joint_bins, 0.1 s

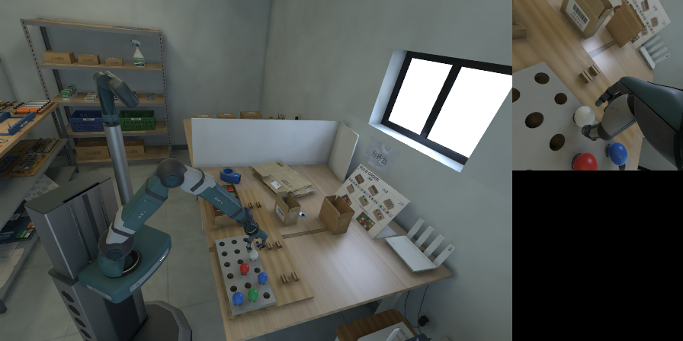R joints -40 31 107 16 -8, 473 359 855, -8 -17 -98, 68 71 -18, 30, tips 15 16 124, 15 78 125, 6 44 74. Torso joints 559. Base. Camera 692 -426 1761, -27 82 -51, 93 37 10

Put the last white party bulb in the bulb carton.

128 131 129 124 128 80 128 128 128 128 128 128 128 128 128 128 128 128 128
